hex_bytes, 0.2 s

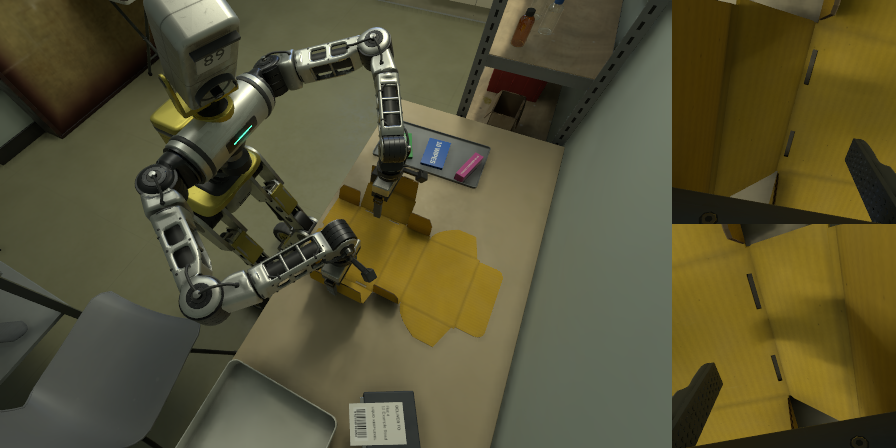R -21 839 346, 1 100 3, -49 3 -87, 98. L 105 837 572, -1 100 -3, -48 -3 -87, 97. Base. Camera 908, -4 86 51, 100 5 0

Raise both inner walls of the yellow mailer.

7F671473D8B28057FE1D98088F57427447F38031EC800800800
